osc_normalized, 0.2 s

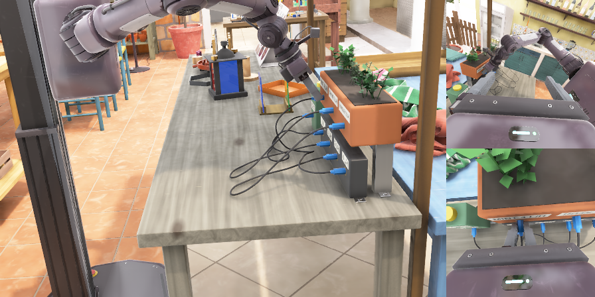R 645 -251 963, 52 -11 -85, -20 -98 0, 13. L 450 79 1235, -6 -98 -19, -98 2 19, 110. Base. Camera 145 -1510 1342, 17 92 -36, 97 -21 -8

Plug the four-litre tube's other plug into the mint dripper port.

[-0.005, 0.003, 0.004, 0.000, 0.000, 0.000, 1.00, -0.003, 0.001, 0.001, 0.000, 0.000, 0.000, -1.00, 0.000, 0.000, 0.000]
